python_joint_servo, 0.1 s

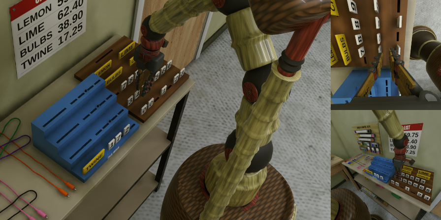R joints 9 9 34 103 1 34 -113, 513 -74 89, -1 1 -100, -97 -22 0, 18. Torso joints 261. Camera -227 766 1302, 39 -52 -76, -66 -73 17
arm.servo_j([0.159, 0.164, 0.591, 1.793, 0.018, 0.597, -1.971])
arm.gripper.move(0.018)
torso.move(0.261)

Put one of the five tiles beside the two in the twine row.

arm.servo_j([0.207, 0.225, 0.576, 1.722, 0.002, 0.614, -2.006])
